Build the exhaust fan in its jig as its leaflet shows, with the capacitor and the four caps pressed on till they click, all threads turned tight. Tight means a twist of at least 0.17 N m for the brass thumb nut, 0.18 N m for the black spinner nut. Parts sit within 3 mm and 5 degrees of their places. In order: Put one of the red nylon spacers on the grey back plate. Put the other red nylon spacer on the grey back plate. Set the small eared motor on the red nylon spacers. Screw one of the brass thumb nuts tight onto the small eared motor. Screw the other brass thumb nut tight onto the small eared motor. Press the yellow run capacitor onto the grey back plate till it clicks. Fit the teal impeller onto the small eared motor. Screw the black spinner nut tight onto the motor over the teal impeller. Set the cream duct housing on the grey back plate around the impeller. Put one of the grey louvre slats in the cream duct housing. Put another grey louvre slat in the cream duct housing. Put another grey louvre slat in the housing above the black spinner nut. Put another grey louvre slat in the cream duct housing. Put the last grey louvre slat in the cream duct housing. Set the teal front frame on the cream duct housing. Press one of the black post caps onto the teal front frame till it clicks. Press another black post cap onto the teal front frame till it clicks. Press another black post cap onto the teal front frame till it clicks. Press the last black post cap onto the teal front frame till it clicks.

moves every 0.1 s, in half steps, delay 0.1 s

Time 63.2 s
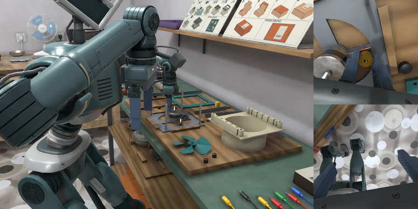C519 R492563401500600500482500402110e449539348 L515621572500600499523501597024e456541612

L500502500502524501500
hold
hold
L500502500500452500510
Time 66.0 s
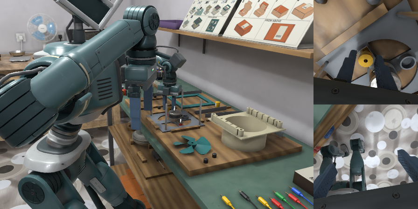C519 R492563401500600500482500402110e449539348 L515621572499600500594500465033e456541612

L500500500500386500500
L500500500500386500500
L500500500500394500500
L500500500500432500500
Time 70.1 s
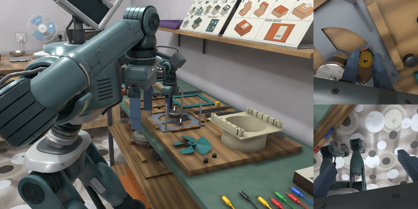C519 R492563401500600500482500402110e449540348 L515621572500600499538501592024e457540612

hold
L500500500500454500510e500508500
L500500500500408500509
L500500500501388498500
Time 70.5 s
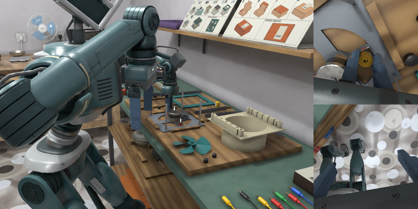C519 R492563401500600500482500402110e449540348 L515621572499600499529501596027e457540612

L500500500501386498500
L500500500500386500500
L500500500500386500500
L500500500500386500500
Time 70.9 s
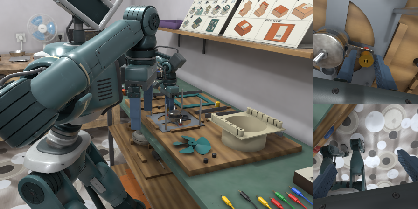C519 R492563401500600500482500402110e449540348 L515621572500600500450500587033e457540612

L500500500498386499500e497504500
L500500500498386499500
L500500500500386500500
L500500500500386500500
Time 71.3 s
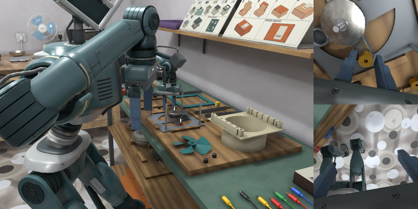C519 R492563401500600500482500402110e449540348 L515621572500600499402500522033e456541612

L500498500501386498500
L500498500501386498500
L500500500500386500500
L500500500500386500500e499506502
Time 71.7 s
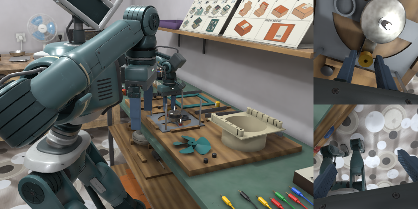C519 R492563401500600500482500402110e449540348 L515621572500600500418500443033e456540612

L500500500500386500500
L500500500500386500500
L500500500500386500500
L500500500501386498500
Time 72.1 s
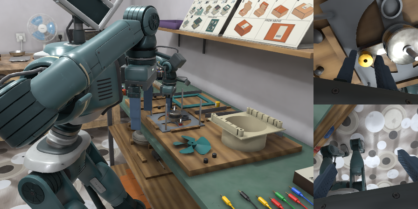C519 R492563401500600500482500402110e449540348 L515621572499600500486500401033e457541612

L500500500501386498500
L500500500500386497500
L500500500498386499500e497504500
L500500500500386500500
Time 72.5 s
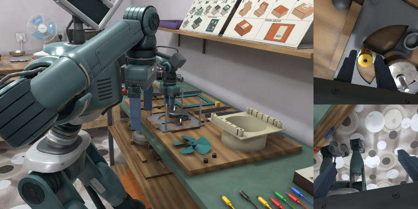C519 R492563401500600500482500402110e449540348 L515621572500600500564500423033e456541612

L500500500500386500500
L500500500500386500500
L500498500500386500500
L500500500500386500500
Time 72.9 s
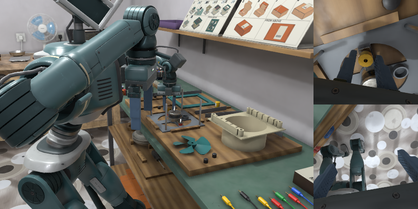C519 R492563401500600500482500402110e449539348 L515621572500600500600500494033e456541612

L500500500500394500500
L500500500500432500500
L500500500500474500500
hold
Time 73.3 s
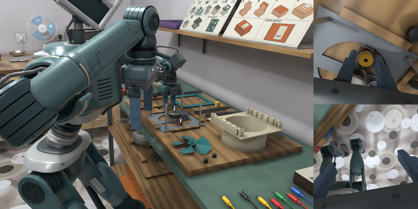C519 R492563401500600500482500402110e449539348 L515621572499600500580501560033e456541612

hold
L500500500500514500467
L500500500500532500500
L500500500500564500500e496506502
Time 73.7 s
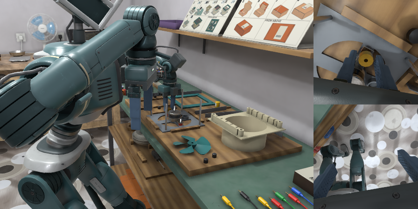C519 R492563401500600500482500402110e449539348 L515621572499600500581501559028e456541612

L500500500500594500500
L500500500500608500500
L500500500500610500500
L500500500500612500500
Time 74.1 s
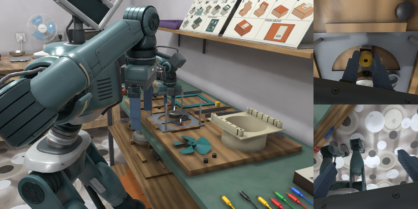C519 R492563401500600500482500402110e449540348 L515621572500600500600500503022e456541612

L500500500500612500500
L500500500500612500500
L500500500502612501500
L500500500502612501500e503506500
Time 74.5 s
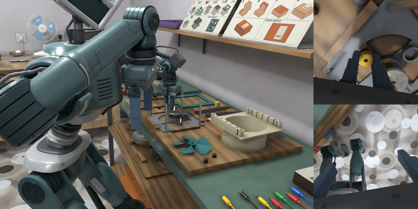C519 R492563401500600500482500402110e449540348 L515621572500600500571500430022e456540612

L500500500502612501500
L500500500502612501500
L500500500502612501500
L500500500502612501500
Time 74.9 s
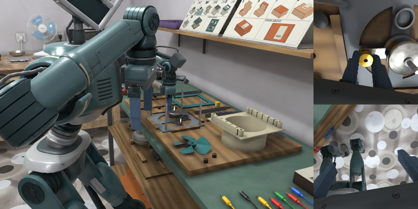C519 R492563401500600500482500402110e449540348 L515621572500600499498499400022e456541612

L500500500502612501500
L500500500500612500500e500506500
L500500500500612500500
L500500500500612500500
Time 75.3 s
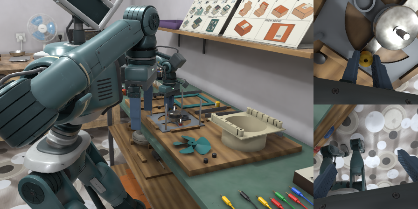C519 R492563401500600500482500402110e449540348 L515621572500600500426500432022e456541612

L500500500502610501500
L500500500502610501500
L500500500502612501500
L500500500502612501500
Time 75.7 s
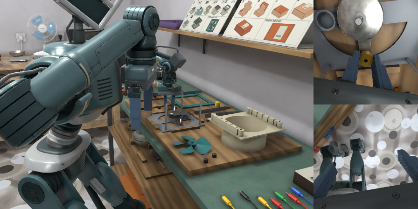C519 R492563401500600500482500402110e449539348 L515621572500600500400500506022e456540612

L500500500502612501500
L500500500502612501500e503508500
L500500500502612501500
L500500500502612501500
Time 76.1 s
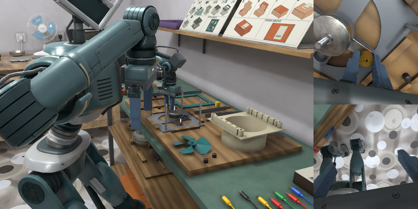C519 R492563401500600500482500402110e449539348 L515621572500600499436500577022e456540612

L500500500502612501500
L500500500502612501500
L500500500502604501500
L500500500502566501500
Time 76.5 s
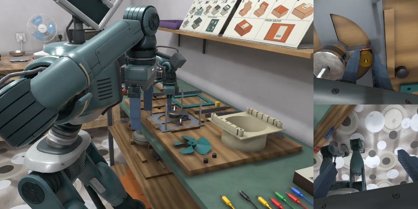C519 R492563401500600500482500402110e449540348 L515621572500600499511501599022e456540612

L500500500502526501500
hold
hold
L500500500500454500510
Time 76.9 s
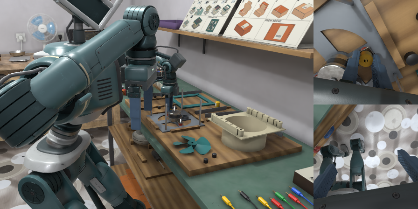C519 R492563401500600500482500402110e449539348 L515621572499600499540501592022e457540612

L500500500500408500500e500506500
L500500500502388501500
L500500500500386500500
L499500502501386498500
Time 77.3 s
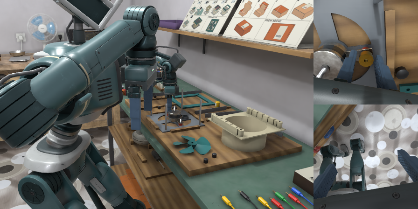C519 R492563401500600500482500402110e449540348 L515621572499600499489501599032e457541612

L499500502501386498500
L500500500500386500500
L500500500500386500500
L500500500500386500500e499506502
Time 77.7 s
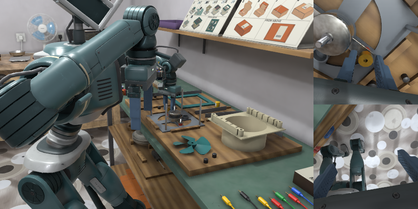C519 R492563401500600500482500402110e449540348 L515621572500600500420500559032e457540612

L500500500500386500500
L500500500498386499500
L500500500500386497500
L500498500501386498500
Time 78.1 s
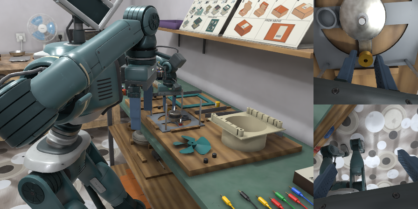C519 R492563401500600500482500402110e449540348 L515621572499600499402499481032e456541612

L500498500500386500500
L500500500500384500500
L500500500500386500500e499506502
L501500498500386500500
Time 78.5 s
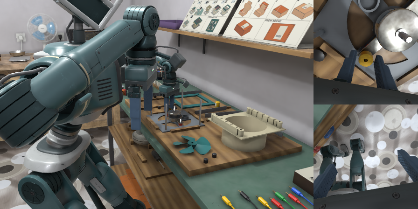C519 R492563401500600500482500402110e449540348 L515621572499600500448500415032e456540612

L500500500500386500500
L500500500500386500500
L500500500501386498500
L500500500501386498500
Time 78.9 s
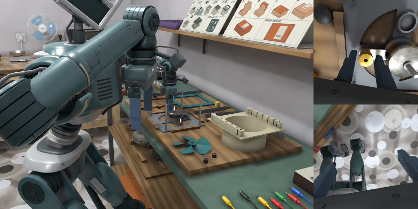C519 R492563401500600500482500402110e449539348 L515621572499600500527500404032e456541612

L500500500501386498500
L500500500498386499500e497506500
L500500500498386499500
L500500500500386500500
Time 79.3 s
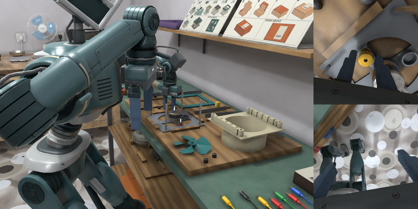C519 R492563401500600500482500402110e449539348 L515621572500600500589500455032e456541612

L500500500500386500500
L500500500500386500500
L500498500500394500500
L500500500500432500500
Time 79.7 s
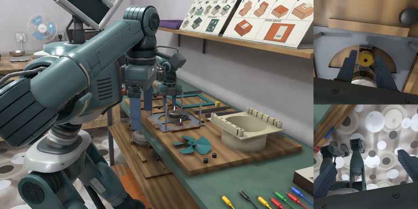C519 R492563401500600500482500402110e449539348 L515621572500600500594501535032e456541612

L500500500500474500500
hold
L500500500500500500500
hold
L500500500500502500468
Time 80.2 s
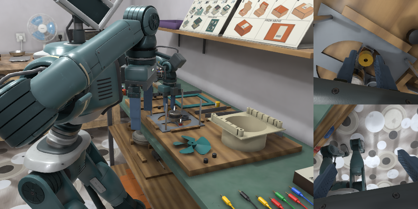C519 R492563401500600500482500402110e449539348 L515621572499600500579501562032e456541612

L500500500500514500500
L500500500500532500500
L500500500500564500500
L500500500500592500500
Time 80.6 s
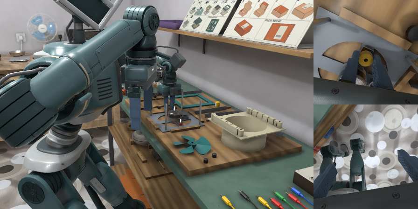C519 R492563401500600500482500402110e449539348 L515621572499600500585501553023e456541612

L500500500500608500500e497502500
L500500500500612500500
L500500500500612500500
L500500500502612501500
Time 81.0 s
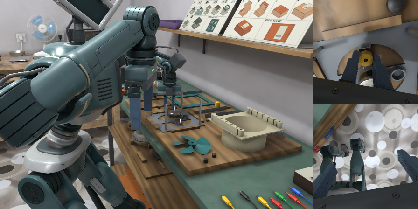C519 R492563401500600500482500402110e449540348 L515621572500600500599500483023e456541612

L500500500502612501500
L500500500502612501500
L500500500499612502500e499506502
L500500500500612503500
